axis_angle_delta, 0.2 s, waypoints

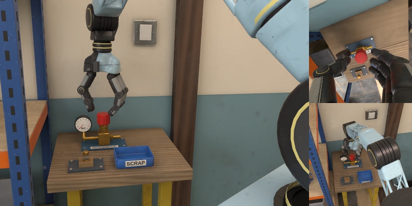R 801 -121 139, 0 1 -100, -77 -64 -1, 56, tips 0 -41 176, 30 38 178, 0 38 178, -30 38 178. Camera -7 376 398, 72 -65 -25, -66 -75 3

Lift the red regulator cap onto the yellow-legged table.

position: 0.0 0.0 -0.3; rotation: 0.00 0.02 -1.00 23.5; gripper: 5.5; thumb: 0.0 0.0 0.0; index: 0.0 -0.1 0.0; middle: 0.0 0.0 0.0; ring: 0.0 0.0 0.0
